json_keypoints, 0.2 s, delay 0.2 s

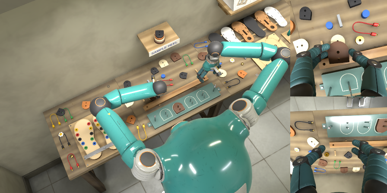R 380 -298 151, 0 0 -100, -2 100 0, 68, tips 0 -43 145, 12 42 147, -12 42 147. L 468 -12 70, 39 -5 -92, -27 -96 -6, 50, tips 0 34 145, 12 -30 146, -12 -35 146. Base. Camera -219 316 1475, 44 -17 -88, -47 -88 -6
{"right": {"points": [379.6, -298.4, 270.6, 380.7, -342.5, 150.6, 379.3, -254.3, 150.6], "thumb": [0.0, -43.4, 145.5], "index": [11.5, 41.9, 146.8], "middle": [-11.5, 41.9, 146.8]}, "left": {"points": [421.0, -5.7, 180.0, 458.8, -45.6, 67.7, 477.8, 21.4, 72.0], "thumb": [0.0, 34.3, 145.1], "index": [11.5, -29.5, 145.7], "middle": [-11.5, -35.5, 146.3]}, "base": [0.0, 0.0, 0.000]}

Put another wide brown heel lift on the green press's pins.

{"right": {"points": [379.5, -298.7, 270.7, 380.7, -342.6, 150.8, 379.3, -255.0, 150.7], "thumb": [0.0, -43.1, 145.5], "index": [11.5, 41.6, 146.8], "middle": [-11.5, 41.6, 146.8]}, "left": {"points": [314.2, -18.4, 193.8, 356.2, -45.6, 81.3, 366.4, 8.3, 85.5], "thumb": [0.0, 30.4, 144.5], "index": [11.5, -29.6, 145.8], "middle": [-11.5, -29.2, 145.5]}}
